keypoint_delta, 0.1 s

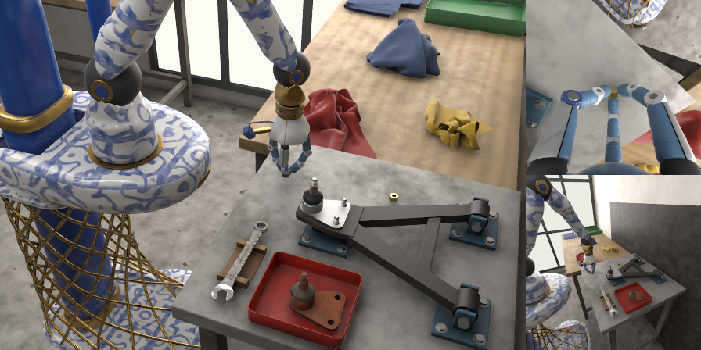R 58 771 989, 0 100 1, 24 -1 97, 11, tips 0 -13 146, 13 7 146, -12 7 146. Base. Camera 801, 0 62 78, 100 0 0

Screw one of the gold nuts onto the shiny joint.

R504450494511500511494500490t500512494i485492491m515491491 B500500500
